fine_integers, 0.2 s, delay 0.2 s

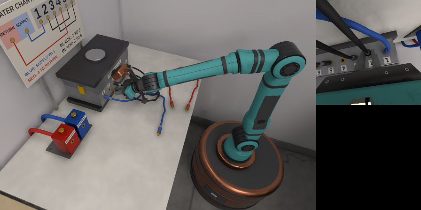R 823 -161 72, 75 -34 -57, 41 91 0, 18. Camera 741 577 821, -12 -64 -76, -99 11 6
82345,-16073,7233,4575,21380,-2390,1763

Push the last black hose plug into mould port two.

83934,-16680,7407,4574,21390,-2395,17
